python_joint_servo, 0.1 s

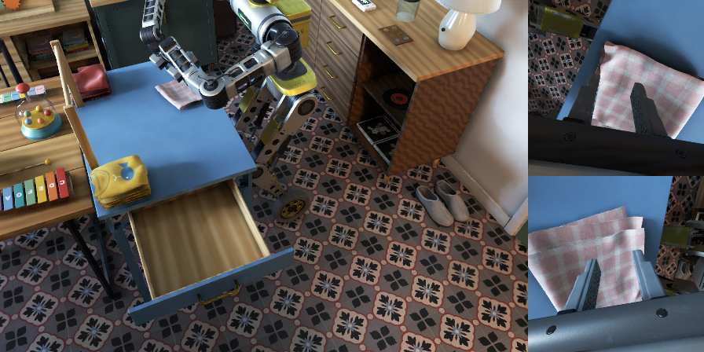R joints 93 36 -104 102 -72 92 138, 358 -154 861, -38 -10 -92, -89 -25 39, 38. L joints 75 11 -83 95 97 -92 10, 320 -44 862, -36 -11 -93, 89 26 -38, 37. Torso joints 354. Base. Camera 680 1362 1949, -28 -59 -76, -90 43 0
right.servo_j([1.626, 0.628, -1.822, 1.781, -1.265, 1.606, 2.411])
right.gripper.move(0.038)
left.servo_j([1.307, 0.193, -1.443, 1.654, 1.698, -1.602, 0.169])
left.gripper.move(0.037)
torso.move(0.354)
base.move(0.000, 0.000, 0.000)

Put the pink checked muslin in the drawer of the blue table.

right.servo_j([1.611, 0.541, -1.817, 1.609, -1.235, 1.655, 2.332])
left.servo_j([1.309, 0.190, -1.428, 1.517, 1.738, -1.636, 0.041])
